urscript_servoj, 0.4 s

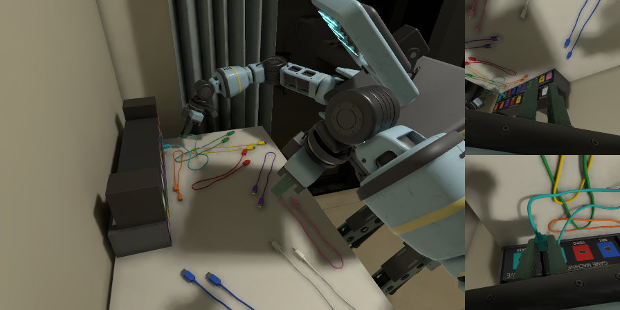R joints 135 69 -113 77 98 -51 -3, 626 -532 848, 49 8 -87, -16 99 0, 16. L joints 132 48 -62 112 -77 90 -165, 488 159 1092, 30 -41 -86, 80 60 -1, 14. Torso joints 324. Base. Camera 668 521 1433, -19 -81 -56, -97 25 -2
servoj([2.3640, 1.2103, -1.9730, 1.3524, 1.7157, -0.8855, -0.0506]) # right
rq_move(218) # right
servoj([2.3086, 0.8403, -1.0820, 1.9500, -1.3462, 1.5747, -2.8744]) # left
rq_move(221) # left
set_torso([0.324])
set_base([0.000, 0.000, 0.0000])

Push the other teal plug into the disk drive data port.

servoj([2.3030, 1.1088, -2.0065, 1.1148, 1.7852, -0.8293, -0.0505]) # right
rq_move(238) # right
servoj([2.3107, 0.8396, -1.0812, 1.9492, -1.3448, 1.5761, -2.8739]) # left
set_base([0.000, 0.000, 0.0005])
